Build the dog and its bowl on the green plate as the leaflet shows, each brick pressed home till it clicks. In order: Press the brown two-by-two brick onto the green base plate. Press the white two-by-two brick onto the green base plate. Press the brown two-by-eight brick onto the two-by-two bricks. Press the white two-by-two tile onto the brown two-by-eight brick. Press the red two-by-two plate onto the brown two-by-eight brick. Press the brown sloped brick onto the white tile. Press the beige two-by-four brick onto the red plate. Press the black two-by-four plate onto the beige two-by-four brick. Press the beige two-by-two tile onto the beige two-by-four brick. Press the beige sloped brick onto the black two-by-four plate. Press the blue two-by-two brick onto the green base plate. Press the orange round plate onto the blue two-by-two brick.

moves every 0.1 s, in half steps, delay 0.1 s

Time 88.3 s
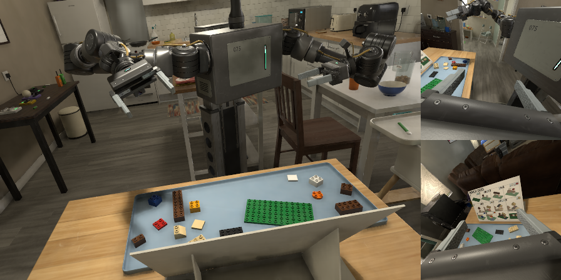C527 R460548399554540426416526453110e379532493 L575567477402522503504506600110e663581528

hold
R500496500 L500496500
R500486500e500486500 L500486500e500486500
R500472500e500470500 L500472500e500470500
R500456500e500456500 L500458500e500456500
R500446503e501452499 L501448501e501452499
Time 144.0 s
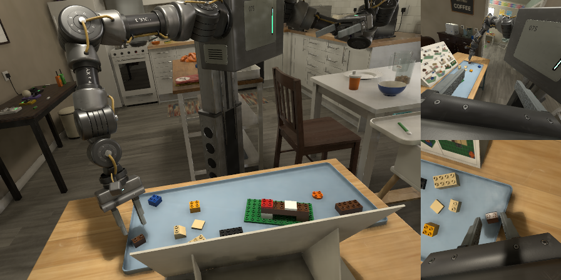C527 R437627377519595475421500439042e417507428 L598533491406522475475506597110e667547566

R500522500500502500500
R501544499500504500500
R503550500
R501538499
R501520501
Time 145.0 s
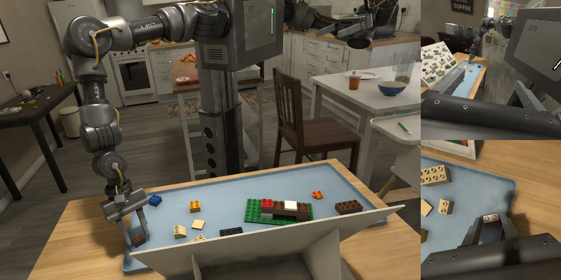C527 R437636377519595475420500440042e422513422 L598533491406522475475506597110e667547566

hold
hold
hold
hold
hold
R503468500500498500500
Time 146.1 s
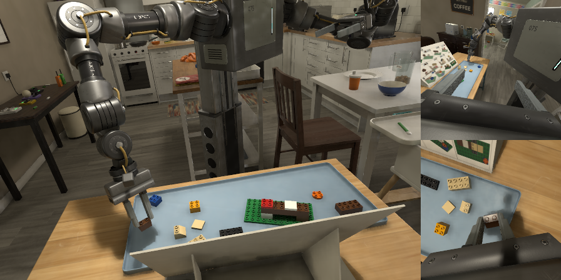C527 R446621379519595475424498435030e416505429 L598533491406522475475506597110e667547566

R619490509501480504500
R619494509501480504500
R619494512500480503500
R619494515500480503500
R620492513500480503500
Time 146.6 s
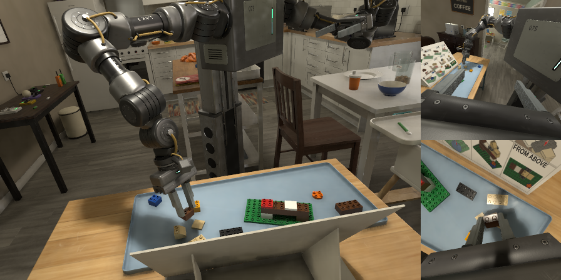C527 R479618381520596480438496421030e425511420 L598533491406522475475506597110e667547566

R620492511499480504500
R619494509499480504500
R618494511499480504500
R619494512499478504500
R618494513499480504500
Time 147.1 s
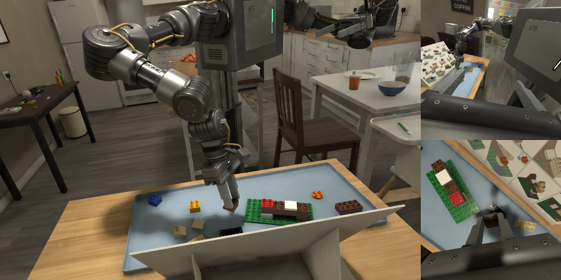C527 R506617384520596482452494413030e437519409 L598533491406522475475506597110e667547566

R619492512499480504500e600528452
R620492511499480504500e608520454
R618494511499482504500
R618498513499482504500
R612508511497484503500
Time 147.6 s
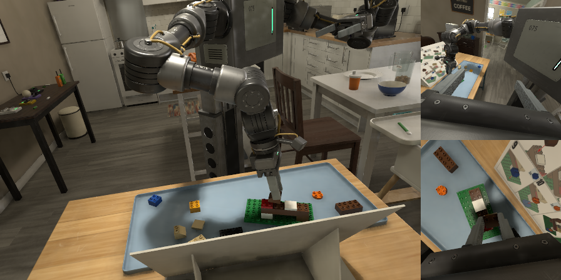C527 R540615387519597485470491405030e469527396 L598533491406522475475506597110e667547566

R599520510497484503500
R564530506499490501500
R530532504500494500500
R504522501
hold
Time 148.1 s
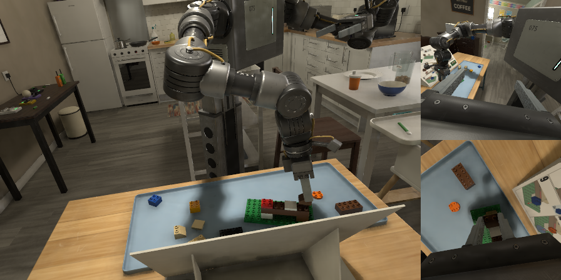C527 R554622388519597486478490403030e484533394 L598533491406522475475506597110e667547566

hold
hold
hold
hold
R499506499
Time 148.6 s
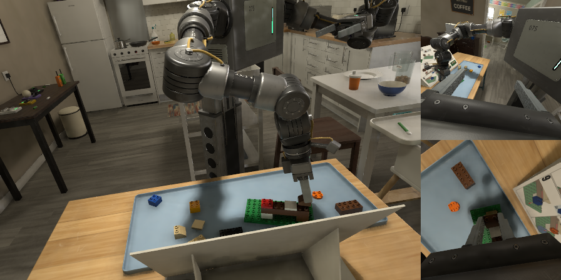C527 R554622388519597486478490403030e483533394 L598533491406522475475506597110e667547566

R499512499500502500500
R499512499
R501508499
R499504499
R496502499
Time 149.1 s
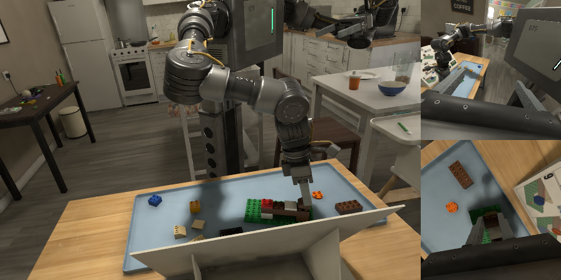C527 R554624388519597486477490403030e484534395 L598533491406522475475506597110e667547566

R494502497
R494502497
R494502497503500494500
R496502499507500490500
R496502499510500484500
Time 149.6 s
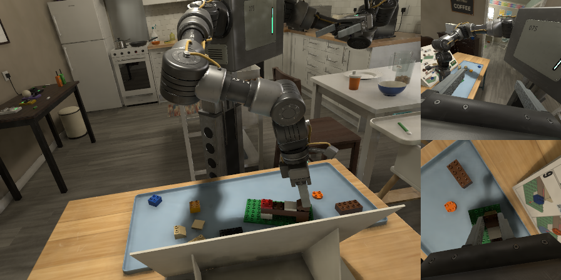C527 R553624387521597487477492403030e482534395 L598533491406522475475506597110e667547566

R494502497511500483500
R496502499507500487500
R499504499
R500512500
R500518500
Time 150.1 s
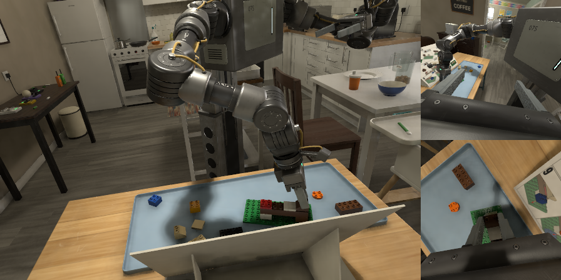C527 R552625387531595492476500403030e474534396 L598533491406522475475506597110e667547566

R500518500
hold
R500506500
R500502500
R500500500
hold
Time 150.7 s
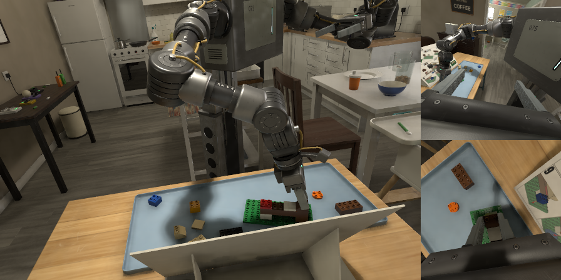C527 R552625387531595492476499403030e474535396 L598533491406522475475506597110e667547566

hold
R501500501500500500511
hold
hold
R500500500
R499496499
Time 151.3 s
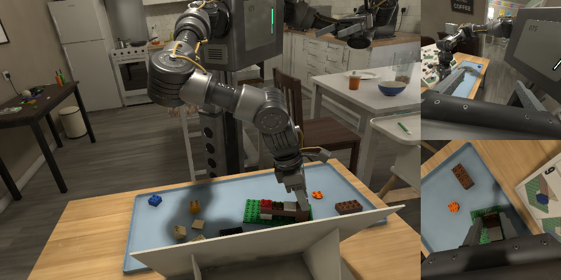C527 R552625387531595492476499403042e474535396 L598533491406522475475506597110e667547566

R487472496500504500500
R470450493500508500532
R436452486500516500500
R405474478501524501500
R385492472501530501500
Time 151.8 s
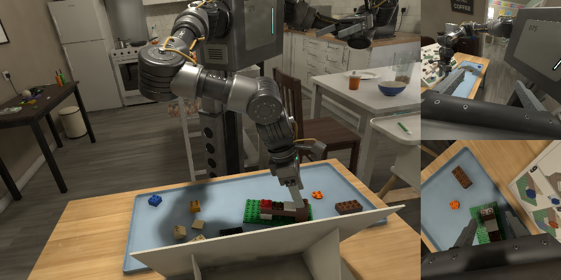C527 R546618385530595490471499404070e467530397 L598533491406522475475506597110e667547566

R384502471501532499500
R384506471500534500500
R385506472500534500500
R385504472501534501500
R382506472501534501500
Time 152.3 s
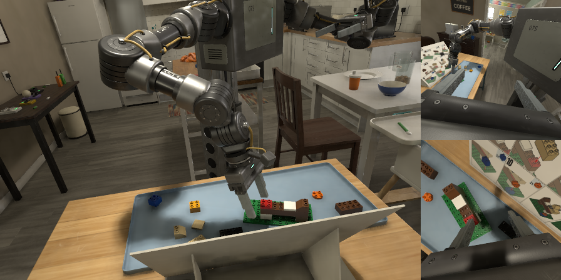C527 R517618378526595483445500416073e445523405 L598533491406522475475506597110e667547566

R385506472500532500500
R385506472500532500500
R385512472500532500500
R391524475500530500500
R425536483499520501500
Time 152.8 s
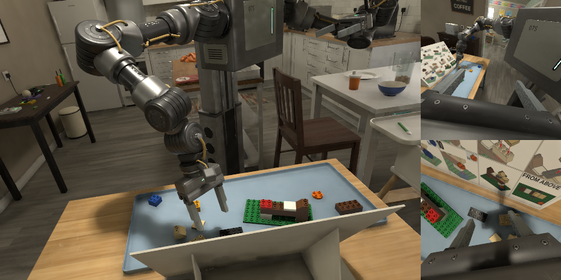C527 R487620371520595477423500436073e431516414 L598533491406522475475506597110e667547566

R459544491499512501500
R486532495500506500500
hold
hold
R500498503
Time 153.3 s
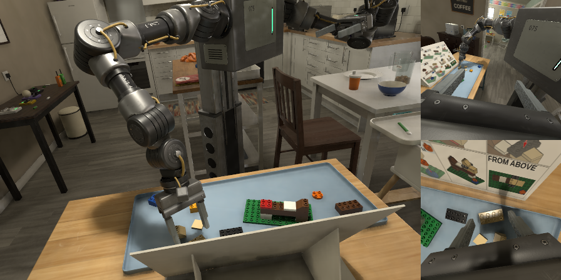C527 R476628368517595475417500445073e431516414 L598533491406522475475506597110e667547566

hold
hold
R500528500
R501552501
R503558503
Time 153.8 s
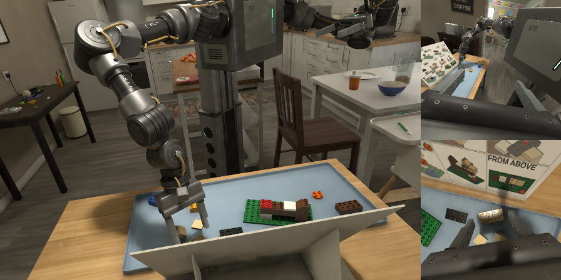C527 R476629369517595474417500445073e431517414 L598533491406522475475506597110e667547566

R500544500
R500524500
R501510501
hold
hold
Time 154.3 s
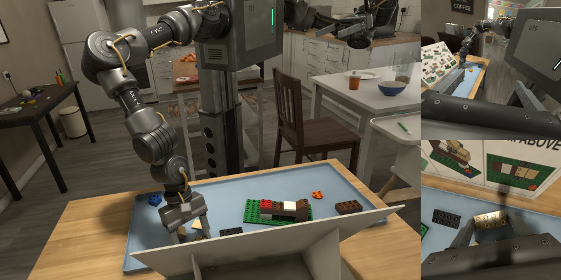C527 R476639369517595475417500445073e435523411 L598533491406522475475506597110e667547566

R500500500500500500480
hold
hold
hold
hold
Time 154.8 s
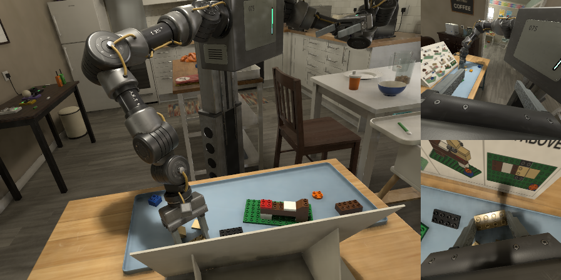C527 R476639369517595475417500445062e435523411 L598533491406522475475506597110e667547566

hold
R501470501500504500500
R507442504501510501500
R527424512503522500500
R550428523506530497500
R567448531507536498500
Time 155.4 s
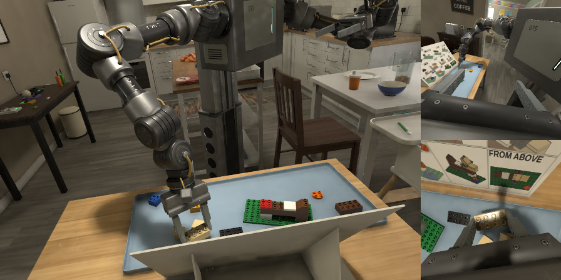C527 R481626371514595474410502456062e432517413 L598533491406522475475506597110e667547566

R576468534507536498500
R581482537507536498500
R581486537506536497500e553522465
R581488537506536497500
R580486535504536496500
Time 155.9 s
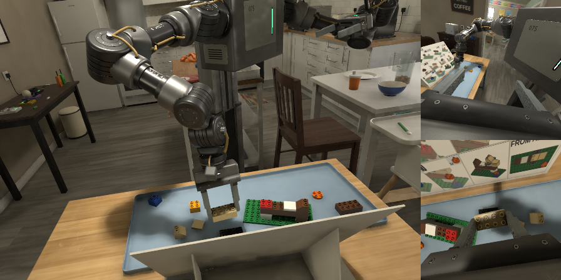C527 R501620380509597475401506487062e442522406 L598533491406522475475506597110e667547566

R581488540506536497500
R584490540504536496500
R586496538504536496500
R580506538504534496500
R557518527503524497500
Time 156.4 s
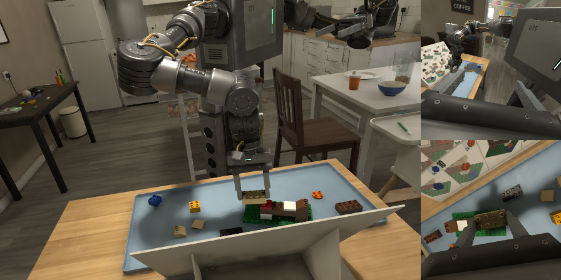C527 R520618389505597477402509515062e458527399 L598533491406522475475506597110e667547566

R529528514501512499500
R507522504
hold
hold
hold
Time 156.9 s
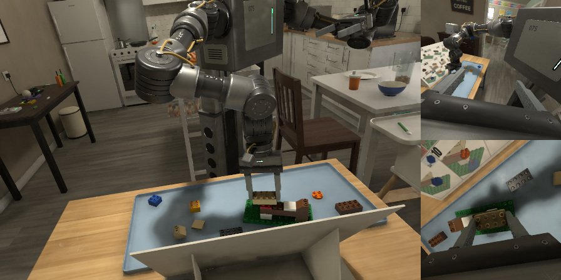C527 R525622391504597477403510523062e467532397 L598533491406522475475506597110e667547566

hold
R501500501500502500500
hold
R500506503
R500512503
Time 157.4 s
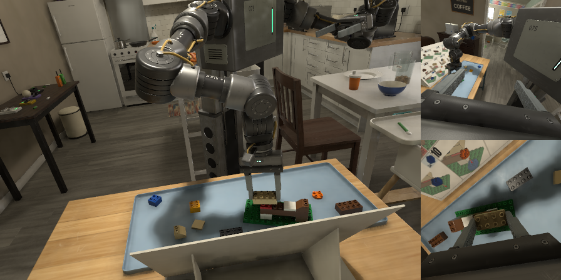C527 R526623392504597477403510524062e468532397 L598533491406522475475506597110e667547566

R500512503
R501508501
R503504503
R503502503
R504500504
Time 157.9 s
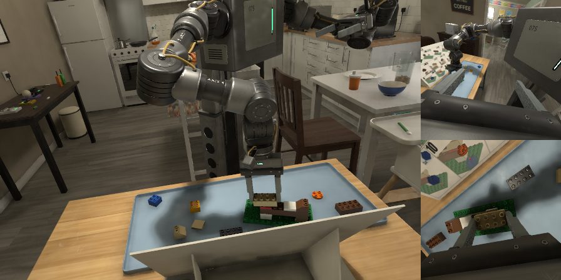C527 R526625392504597477403510524062e468534397 L598533491406522475475506597110e667547566

R506502503
R506502503497500506500
R503504503493500510500
R503504503490500516500e558502489
R503504503489500517500e568494487
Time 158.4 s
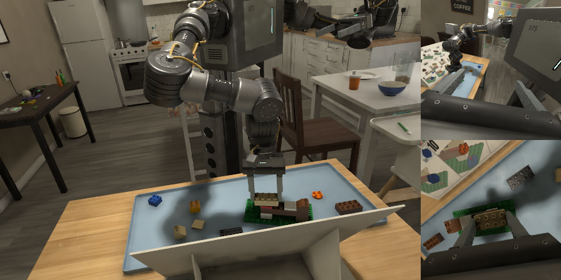C527 R527625393498596473403505524062e475535396 L598533491406522475475506597110e667547566

R503504500493500513500
R503504500497500506500e527494495
R497512500e513496498
R497518500e507496498
R497518500
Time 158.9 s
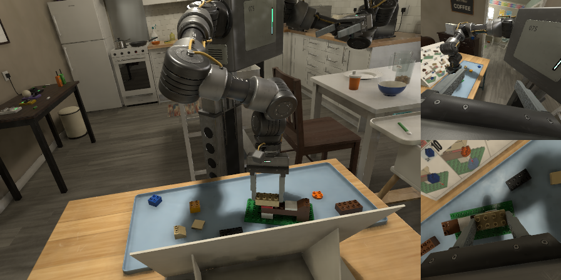C527 R528626393493595470403500524062e482533395 L598533491406522475475506597110e667547566

hold
R497508500
R497502500e504492499
hold
hold
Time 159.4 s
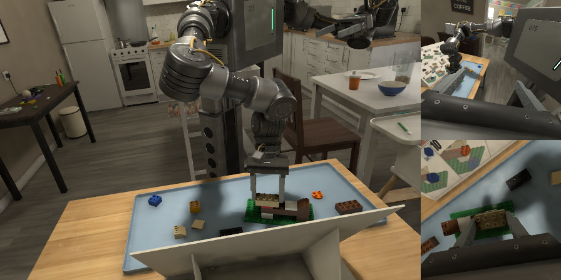C527 R528626393493595470403500524062e483532394 L598533491406522475475506597110e667547566

hold
R500500500500500500500
hold
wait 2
R500500500500500500511
hold
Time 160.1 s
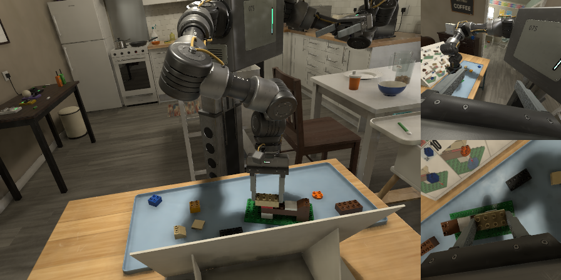C527 R528626393493595470403500524062e483531394 L598533491406522475475506597110e667547566

hold
hold
R499490499
R494466497500496500500e497464494
R481450490500490500500e480440492
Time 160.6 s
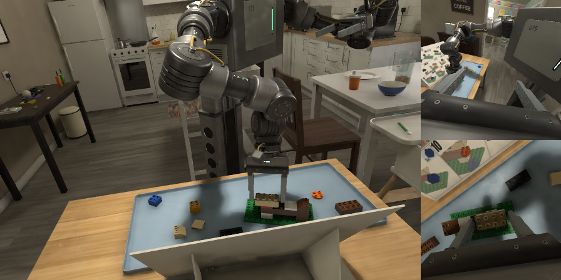C527 R527625393493595470403500524073e483531394 L598533491406522475475506597110e667547566

R456454477501484501500e441442498
R431474464501478501500e397468512
R419498458501472499500
R414518453501472499500
R417530453500472500500
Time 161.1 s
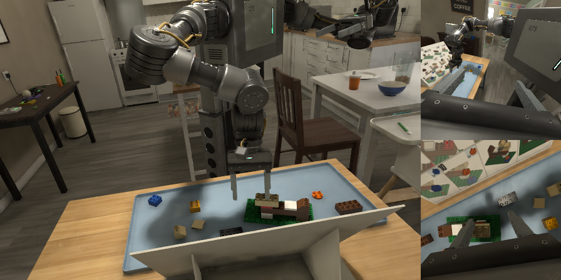C527 R511619384499595470400500503073e460521398 L598533491406522475475506597110e667547566

R430536460500474500500
R454542475500482500500
R476538488500490500500
R493522496
R499506499
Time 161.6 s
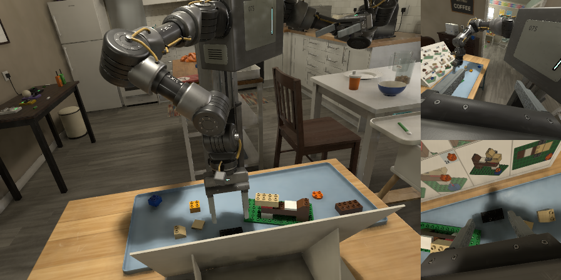C527 R500627378503596471401500490073e449522402 L598533491406522475475506597110e667547566

hold
hold
hold
R499530501
R500558500
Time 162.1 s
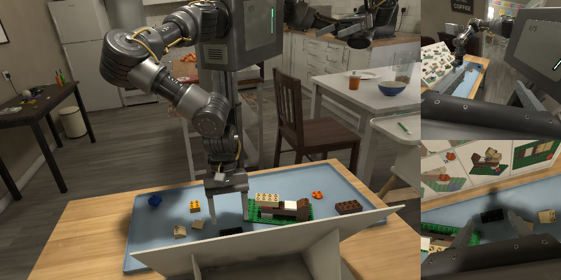C527 R500629378503595470401500490073e450523402 L598533491406522475475506597110e667547566

R500564500
R501548499
R500526500
R500510503
hold
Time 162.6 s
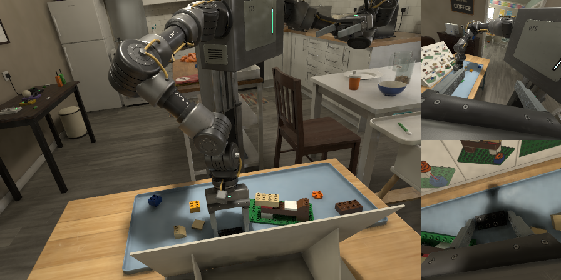C527 R501640378503595470401500490073e454528401 L598533491406522475475506597110e667547566

hold
R500500500500500500480
hold
hold
hold
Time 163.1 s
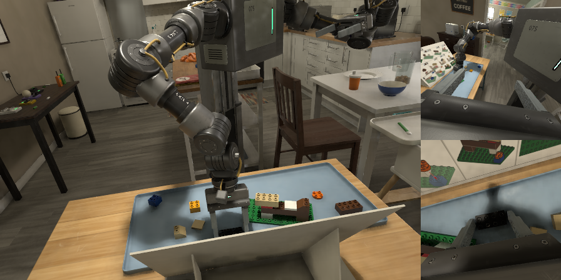C527 R501640378503595470401500490064e454528401 L598533491406522475475506597110e667547566

hold
hold
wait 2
R500476500500494500500
R501454501500488500500
R506442503497476500500
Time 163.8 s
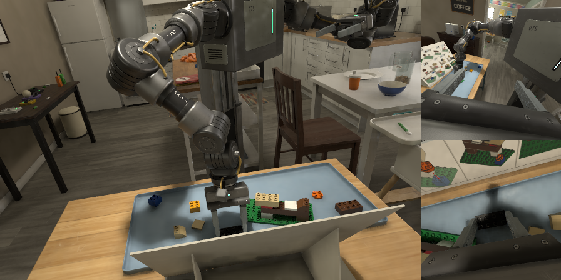C527 R500637378503595470401500487063e453527401 L598533491406522475475506597110e667547566

R511446505496468501500
R519450507496462501500
R524456509497460503500
R528462511496460501500
R533468515496460501500
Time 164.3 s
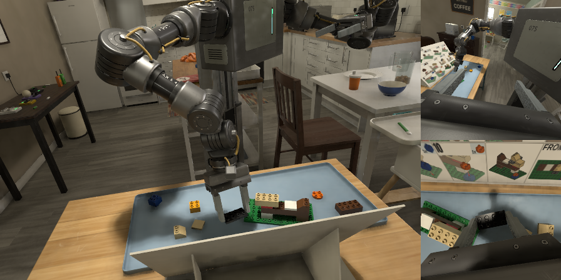C527 R505623380512595470411497455063e446521404 L598533491406522475475506597110e667547566

R534472516496462501500
R537476519496462501500
R540480519494462500500e506490494
R541484520496460499500
R543484519496460499500
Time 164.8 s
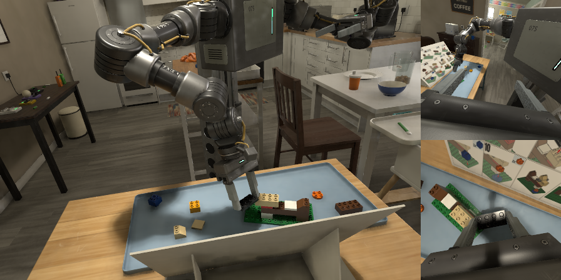C527 R514618384521593471429494430063e446520404 L598533491406522475475506597110e667547566

R543486522496460499500
R546486522496462499500
R544490523496462499500
R547494523496462499500
R547500523496462499500
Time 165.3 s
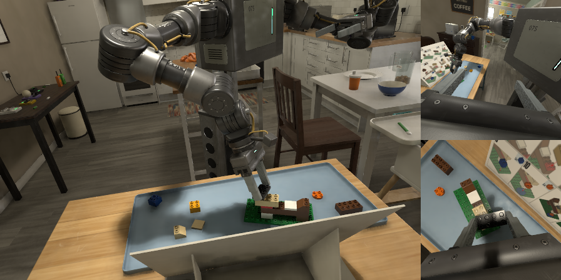C527 R525615390530592476456491410063e449519402 L598533491406522475475506597110e667547566

R537514519497468497500
R521526512499478499500
R510522507
hold
hold
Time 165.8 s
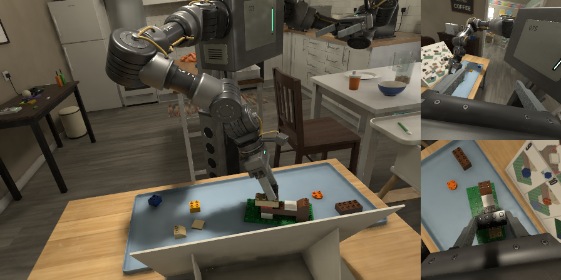C527 R532619393536592481475490404063e453522400 L598533491406522475475506597110e667547566

hold
hold
R499506499
R499512499
R499512499
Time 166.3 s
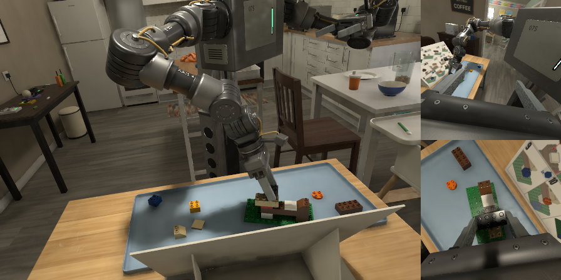C527 R532620393536592481475490404063e454522400 L598533491406522475475506597110e667547566

R500508500
R501504499
R503502497
R504500496
R504502496
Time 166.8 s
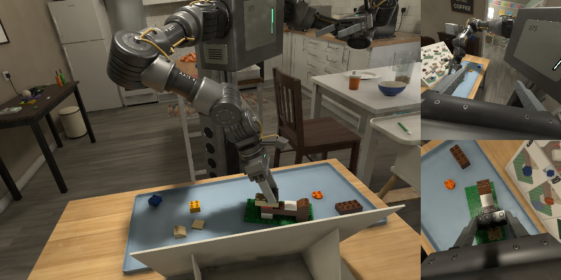C527 R532621392536592481475490404063e454523400 L598533491406522475475506597110e667547566

R503502497506498503500
R501502499511498505500
R500502497516500510500
R500504497517502511500
R501504499511500508500
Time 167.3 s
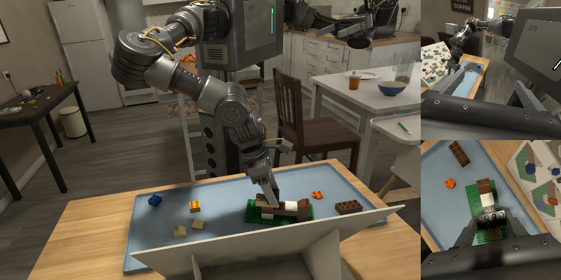C527 R532621392532594489476497403063e457523399 L598533491406522475475506597110e667547566

R500506500
R500512500
R500518500
R500518500
hold
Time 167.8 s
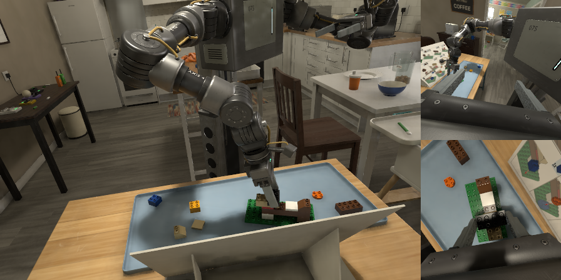C527 R533622392529595492476500403063e460523398 L598533491406522475475506597110e667547566

R497508500
R497502500
hold
hold
hold
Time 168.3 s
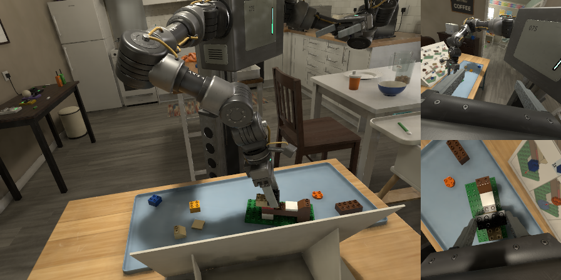C527 R533622391529595493476500403063e460523398 L598533491406522475475506597110e667547566

hold
R500502500
R500502500501500501511
hold
hold
hold
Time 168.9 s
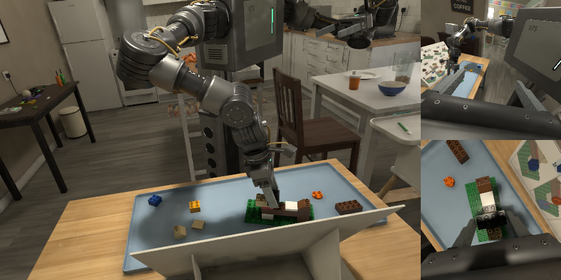C527 R532623392529596493476500403074e460523398 L598533491406522475475506597110e667547566

hold
hold
R492484500
R476460499
R446454498500502500468
R414472497500504500500
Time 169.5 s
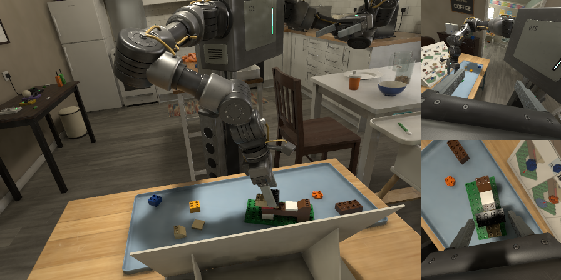C527 R530619391529596493476500403074e457521399 L598533491406522475475506597110e667547566

R388496498500504500500
R381508496500504500500
R381512494500504500500
R383512495500504500500
R383518495500504500500
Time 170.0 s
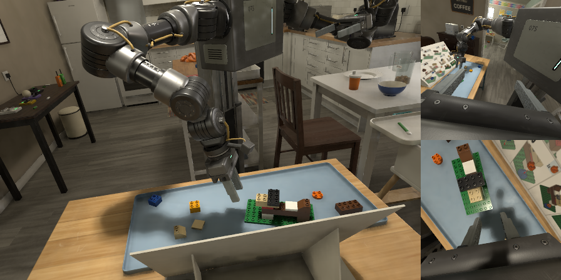C527 R504617391529596492473500404042e435517411 L598533491406522475475506597110e667547566

R384524496500504500500
R404536496e465494536
R438548495500502500500e490504513
R472544498
hold
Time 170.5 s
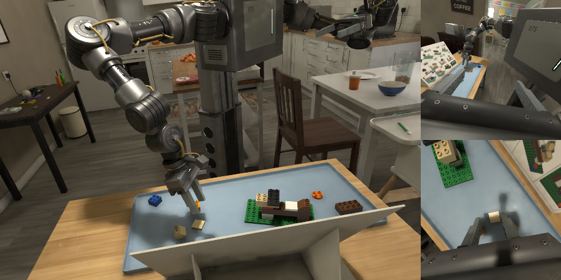C527 R478626390529595491470500405042e424515420 L598533491406522475475506597110e667547566

R499506501
hold
hold
R500528500
R500556500
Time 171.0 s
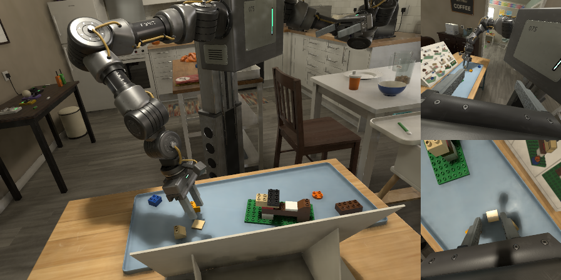C527 R478628390528595491470500405042e424515420 L598533491406522475475506597110e667547566

R500562500
R500548500
R500526500499500501500
R499510501
hold
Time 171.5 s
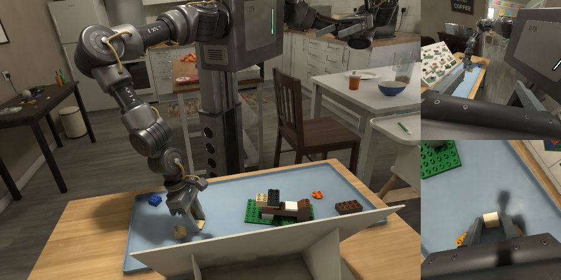C527 R478640389528596491470500405042e431519414 L598533491406522475475506597110e667547566

R500500500
hold
R501500499500500500480
hold
hold
